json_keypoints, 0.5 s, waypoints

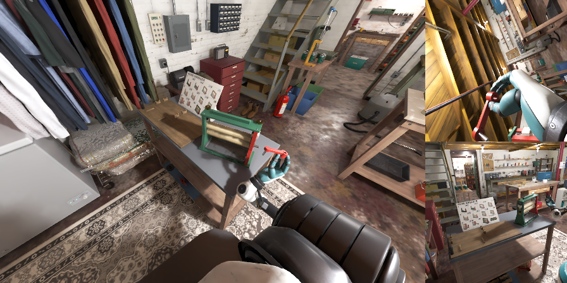R 207 -500 223, 23 -30 92, -42 -89 -19, 20, tips 13 27 125, 24 62 126, 6 62 125, -10 43 56, -22 42 51. Base. Head -35 43. Camera 75 -52 674, 57 -41 -71, -57 -82 2
{"arm": {"points": [179.8, -463.8, 111.9, 215.8, -482.5, 226.6, 199.1, -518.2, 219.0], "thumb": [13.3, 27.4, 124.5], "index": [24.1, 62.4, 125.8], "middle": [6.1, 62.5, 125.2], "ring": [-10.0, 43.0, 55.9], "little": [-21.8, 41.8, 50.8]}, "base": [0.0, 0.0, 0.000], "head": [-0.607, 0.758]}

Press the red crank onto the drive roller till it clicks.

{"arm": {"points": [147.4, -502.7, 118.2, 212.1, -500.3, 220.0, 201.0, -522.2, 224.5], "thumb": [17.8, 52.4, 116.5], "index": [21.6, 48.7, 120.9], "middle": [5.8, 52.3, 121.0], "ring": [-10.2, 43.3, 55.7], "little": [-21.1, 41.0, 51.5]}, "base": [-0.2, -0.2, 0.000], "head": [-0.606, 0.759]}
